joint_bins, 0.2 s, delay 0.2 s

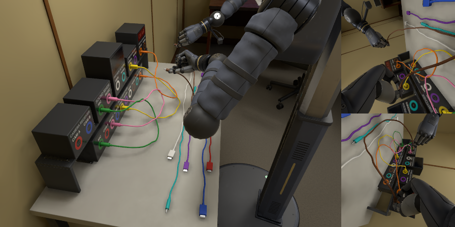R joints 73 73 -115 114 -62 -12 67, 514 -264 178, 82 -6 -56, 8 100 2, 0, tips 13 36 125, 16 58 126, 6 45 65, -10 43 58, -22 41 52. L joints 27 31 -82 125 -37 -68 1, 435 21 189, 88 27 -39, -30 95 -2, 0, tips 13 -36 124, 16 -56 125, 7 -45 63, -10 -43 56, -22 -41 51. Torso joints 800. Base. Camera 90 866 673, 30 -73 -61, -92 -38 0

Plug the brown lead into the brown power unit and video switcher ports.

164 122 88 121 43 120 216 0 128 128 128 128 128 128 128 128 128 128 128 128 128 128 128 132 125 130 115 132 140 132 0 128 132 130 127 124 130 128 128 128 128 128 128 128 128 128 129 128 128 128
